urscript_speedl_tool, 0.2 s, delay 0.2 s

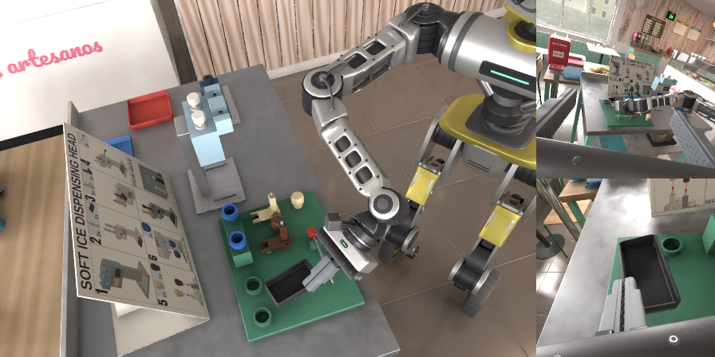R 2 758 343, -71 58 -41, -50 0 86, 2. L 517 438 273, -99 7 9, 8 -8 99, 110. Camera 833, -8 78 62, 99 11 0

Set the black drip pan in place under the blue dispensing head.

speedl(in_tool([0.077, 0.189, -0.087, 0.52, 0.00, -0.36]), a=5) # right
rq_move(255) # right
speedl(in_tool([0.000, 0.000, 0.000, 0.00, 0.00, 0.00]), a=5) # left
rq_move(0) # left
